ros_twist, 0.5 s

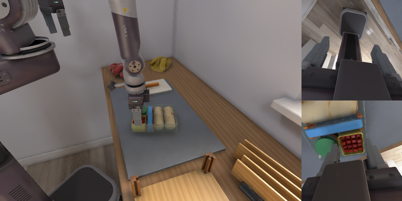R 261 -365 80, 1 0 -100, -83 -55 0, 58. L 281 54 347, 0 0 -100, 0 -100 0, 94. Base. Camera -95 -681 494, 66 47 -58, 56 -82 -3

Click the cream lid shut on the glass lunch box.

right_twist: {linear: {x: 0.057, y: 0.028, z: 0.061}, angular: {x: 0.00, y: 0.00, z: 0.06}}
right_gripper: {position: 0.034}
left_twist: {linear: {x: -0.001, y: 0.000, z: 0.000}, angular: {x: 0.00, y: 0.00, z: 0.00}}
left_gripper: {position: 0.094}
cmd_vel: {linear: {x: 0.000, y: 0.000}, angular: {z: 0.000}}
